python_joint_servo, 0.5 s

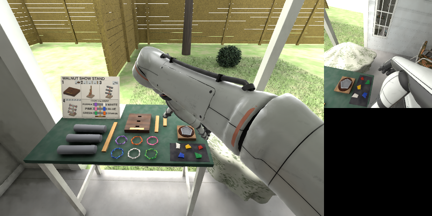R joints -31 -11 105 -70 112 104, 485 86 305, 39 8 -92, -17 -97 -15, 136, tips 21 -15 175, 30 148 177, 6 149 178, -18 150 173, -40 147 146. Torso joints 463. Base. Camera 28 161 686, 81 4 -58, 5 -100 0
arm.servo_j([-0.548, -0.189, 1.831, -1.230, 1.961, 1.816])
arm.gripper.move(0.136)
arm.move_thumb(0.021, -0.015, 0.175)
arm.move_index(0.030, 0.148, 0.177)
arm.move_middle(0.006, 0.149, 0.178)
arm.move_ring(-0.018, 0.150, 0.173)
arm.move_little(-0.040, 0.147, 0.146)
torso.move(0.463)
base.move(0.000, 0.000, 0.000)

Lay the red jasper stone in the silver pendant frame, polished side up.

arm.servo_j([-0.549, -0.190, 1.831, -1.231, 1.961, 1.816])
torso.move(0.411)
